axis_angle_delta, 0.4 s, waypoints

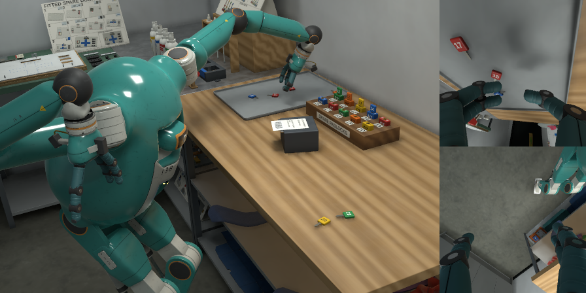R 202 -464 254, 0 0 -100, 0 100 0, 126, tips 0 -75 146, 12 74 147, -12 74 147. L 302 686 64, -49 0 -87, 29 -94 -16, 32, tips 0 25 129, 12 -24 131, -12 -24 131. Base. Camera 807 -1254 818, -34 83 -45, 94 34 -8

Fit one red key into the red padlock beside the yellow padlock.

right position: 0.1 -0.1 0.0
left position: -5.3 4.0 -2.8; rotation: -0.08 0.99 -0.07 10.0; gripper: 3.2; thumb: 0.0 0.0 0.0; index: 0.0 0.0 0.0; middle: 0.0 0.0 0.0
base: 0.0 0.0 0.0
